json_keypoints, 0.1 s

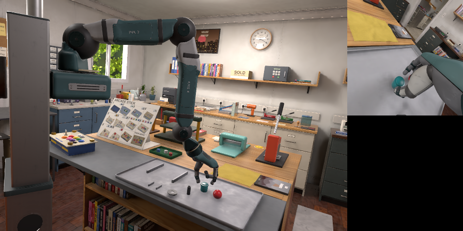R 498 -218 51, 7 10 -99, 79 -62 0, 25, tips 15 19 124, 15 74 125, 6 44 74. Base. Camera -138 -836 452, 58 80 -16, 82 -57 9
{"arm": {"points": [489.3, -229.9, 169.8, 480.4, -204.3, 50.7, 516.0, -232.4, 50.7], "thumb": [15.3, 18.8, 124.3], "index": [15.4, 74.4, 125.5], "middle": [6.3, 43.8, 74.5]}, "base": [0.0, 0.0, 0.000]}

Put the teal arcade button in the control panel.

{"arm": {"points": [489.9, -229.8, 159.6, 483.0, -205.7, 40.6, 514.2, -230.7, 40.4], "thumb": [15.3, 22.8, 124.3], "index": [15.4, 69.5, 125.5], "middle": [6.2, 43.8, 74.8]}}
